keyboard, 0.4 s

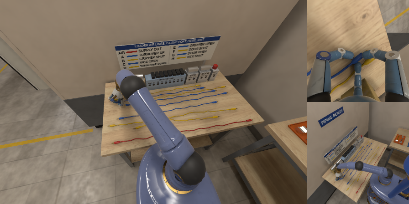R -276 703 544, -34 94 -8, -64 -17 75, 25, tips 0 -20 132, 18 10 132, -18 10 132. Base. Head -12 52. Camera 711, 0 79 62, 100 0 0

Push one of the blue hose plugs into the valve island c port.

> d1 r1 s4 k3 q5 j9 x1 middle 1 0 0
